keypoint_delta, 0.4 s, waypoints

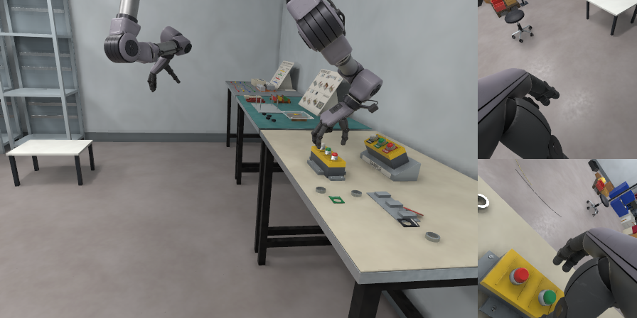R 329 308 1063, 8 97 21, -99 11 -10, 73, tips 15 3 125, 25 91 125, 5 91 126, -11 40 66, -27 37 59. L -331 188 1524, 28 92 29, 96 -28 -4, 96, tips 15 12 123, 26 -105 124, 5 -106 125, -16 -106 122, -40 -102 103. Base. Camera 1211, 1 34 94, 100 -4 0

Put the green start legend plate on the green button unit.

R458487475556469443576512441t500500500i500500500m500500500r500500499l500500499 L500500500500500500500500500
